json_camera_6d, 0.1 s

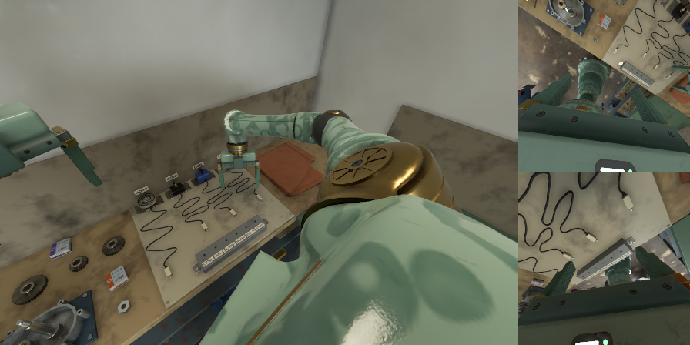R -66 42 706, 2 92 40, 99 -6 9, 110. L -290 43 272, 0 73 68, 54 -58 61, 110. Base. Camera 650, 0 -73 -69
{"right": {"position": [-0.066, 0.042, 0.706], "rotation": [-0.103, -0.397, 0.912, 0.994, -0.062, 0.086], "gripper": 0.110}, "left": {"position": [-0.290, 0.043, 0.272], "rotation": [-0.842, -0.370, 0.393, 0.540, -0.576, 0.614], "gripper": 0.110}, "base": [0.000, 0.000, 0.000]}

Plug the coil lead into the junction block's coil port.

{"right": {"position": [-0.085, 0.072, 0.718], "rotation": [-0.380, -0.346, 0.858, 0.917, -0.263, 0.300], "gripper": 0.110}, "left": {"position": [-0.290, 0.043, 0.271], "rotation": [-0.842, -0.370, 0.393, 0.540, -0.577, 0.613], "gripper": 0.110}, "base": [0.000, 0.000, 0.000]}
